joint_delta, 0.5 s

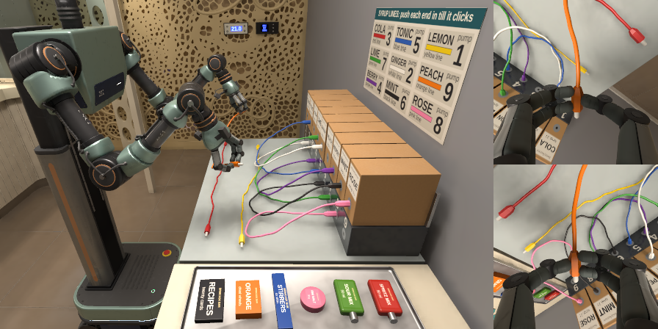R joints 23 11 111 19 -108 -51, 567 -250 184, 43 12 -90, 44 84 32, 8, tips 0 -14 130, 12 11 131, -12 11 131. L joints 24 9 111 16 -108 -52, 570 250 182, 43 -12 -89, -44 84 -32, 8, tips 0 15 130, 12 -10 132, -12 -10 131. Torso joints 721. Base. Camera 634 -1005 592, -4 88 -47, 100 3 -3

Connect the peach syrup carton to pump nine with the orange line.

R501500498500501500492t500519486i500483489m500484490 L501499498499500500492t500482488i500515490m500515490 B558419498
